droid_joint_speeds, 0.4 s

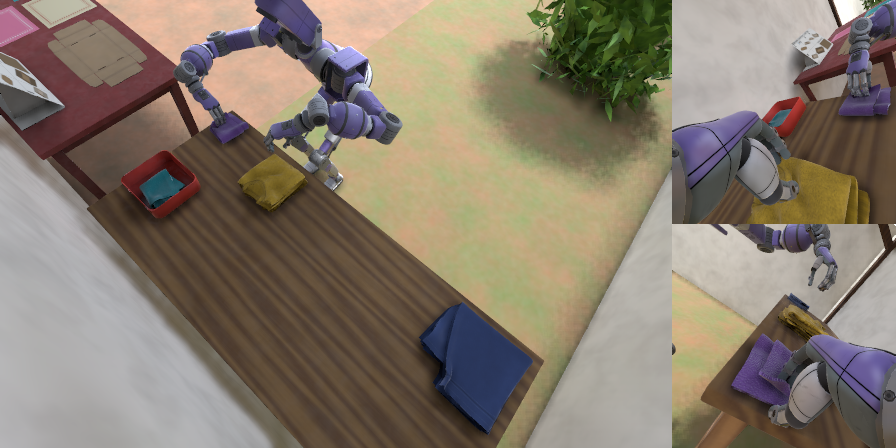R joints 94 52 -49 94 115 -74 -57, 523 -141 22, 0 28 -96, 2 96 28, 34, tips 15 23 124, 21 72 126, 4 72 125, -12 72 121. L joints 131 79 -66 114 104 -66 -1, 505 258 192, 16 -13 -98, -76 61 -21, 32, tips 15 -24 124, 21 -70 125, 4 -71 125, -12 -71 122. Torso joints 249. Base. Camera 977 944 1196, -35 -28 -89, -70 71 6

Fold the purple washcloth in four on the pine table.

[-0.02, -0.01, 0.02, -0.01, 0.03, 0.00, -0.05, 0.75, 0.000, 0.013, 0.000, 0.000, -0.016, 0.002, 0.000, -0.013, 0.000, 0.000, -0.011, 0.000, 0.00, 0.00, 0.00, 0.00, 0.00, 0.00, 0.00, 0.67, 0.000, 0.000, 0.000, 0.000, 0.000, 0.000, 0.000, 0.000, 0.000, 0.000, 0.000, 0.000, 0.000, 0.000, 0.000, 0.000]
